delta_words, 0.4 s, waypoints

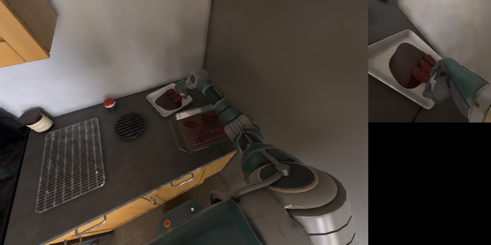R -18 594 616, -3 100 4, -68 -5 73, 10, tips 18 29 106, 17 65 108, 6 43 74, -10 41 66, -21 38 60. Base. Head -25 55. Camera 1552, 0 82 57, 100 0 0

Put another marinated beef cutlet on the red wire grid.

R left 14 down 40 near 6 tipaway 0 open 1t500500500i500500500m500500500r500500500l500500500 B500500500 E500500
